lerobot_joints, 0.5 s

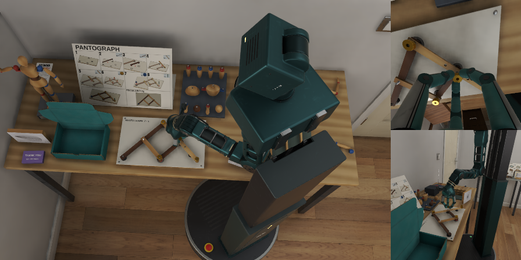R joints -32 -15 110 -11 -56 -163, 327 130 867, 1 0 -100, -96 -30 -1, 15, tips 0 -12 152, 15 8 153, -16 9 152. Torso joints 812. Base. Camera -245 355 2328, 36 -19 -92, -48 -88 0
{"j1.pos": -31.5, "j2.pos": -15.1, "j3.pos": 110.3, "j4.pos": -11.1, "j5.pos": -56.2, "j6.pos": -162.8, "grip.pos": 10, "thumb_x.pos": 0.0, "thumb_y.pos": -12.4, "thumb_z.pos": 151.8, "index_x.pos": 14.7, "index_y.pos": 8.5, "index_z.pos": 153.1, "middle_x.pos": -15.8, "middle_y.pos": 9.1, "middle_z.pos": 152.4, "t1.pos": 812.2, "forward.pos": 0.0, "left.pos": 0.0, "turn_left.pos": 0.0}

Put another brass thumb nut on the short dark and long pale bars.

{"j1.pos": -31.8, "j2.pos": -15.1, "j3.pos": 108.6, "j4.pos": -11.6, "j5.pos": -54.6, "j6.pos": -162.0, "grip.pos": 0, "thumb_x.pos": 0.0, "thumb_y.pos": -8.4, "thumb_z.pos": 149.8, "index_x.pos": 4.7, "index_y.pos": 4.5, "index_z.pos": 148.6, "middle_x.pos": -5.7, "middle_y.pos": 6.1, "middle_z.pos": 147.8, "t1.pos": 812.3, "forward.pos": 0.0, "left.pos": 0.1, "turn_left.pos": 0.0}
